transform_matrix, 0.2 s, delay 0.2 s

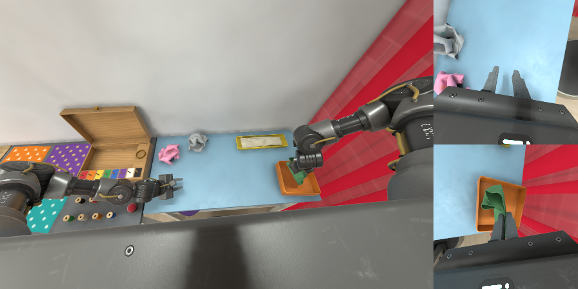R 377 -435 193, 22 -40 -89, 27 -85 45, 5. L 378 166 87, 36 -50 -79, -91 1 -42, 30. Base. Head -5 57. Camera 120 -6 838, 54 -5 -84, -9 -100 0
right matrix: 0.938 0.266 0.221 0.377 0.336 -0.853 -0.400 -0.435 0.082 0.449 -0.890 0.193; gripper: 0.005
left matrix: -0.216 -0.909 0.358 0.378 -0.864 0.007 -0.503 0.166 0.455 -0.417 -0.787 0.087; gripper: 0.030
base: 0.000 0.000 0.000
head: -0.085 0.995

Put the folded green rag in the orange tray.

right matrix: 0.975 0.144 0.167 0.370 0.206 -0.863 -0.460 -0.473 0.077 0.484 -0.872 0.189; gripper: 0.006
left matrix: -0.216 -0.909 0.358 0.378 -0.864 0.007 -0.503 0.166 0.455 -0.418 -0.787 0.087
head: -0.083 0.996
